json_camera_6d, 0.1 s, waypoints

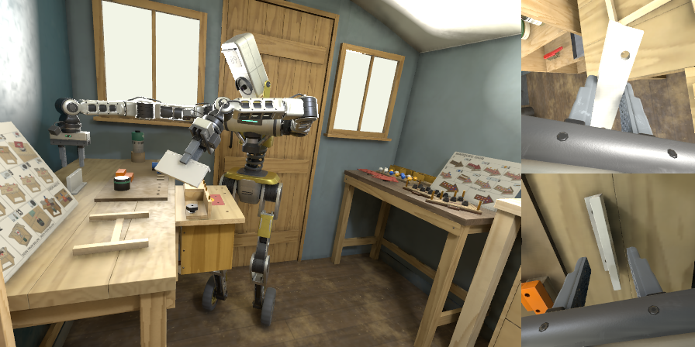R -709 -38 952, -10 96 24, -94 0 -35, 44. L -207 -30 708, -43 82 -38, 2 43 90, 27. Base. Camera 1251, 10 -96 -25
{"right": {"position": [-0.709, -0.038, 0.952], "rotation": [0.336, 0.263, -0.904, -0.937, -0.005, -0.350], "gripper": 0.044}, "left": {"position": [-0.207, -0.030, 0.708], "rotation": [-0.903, -0.378, 0.207, 0.024, 0.434, 0.901], "gripper": 0.027}, "base": [0.000, 0.000, 0.000]}

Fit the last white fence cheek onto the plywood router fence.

{"right": {"position": [-0.708, -0.038, 0.952], "rotation": [0.343, 0.253, -0.905, -0.935, -0.005, -0.355], "gripper": 0.044}, "left": {"position": [-0.198, -0.039, 0.751], "rotation": [-0.923, -0.379, -0.067, -0.167, 0.237, 0.957], "gripper": 0.017}, "base": [0.000, 0.000, 0.000]}
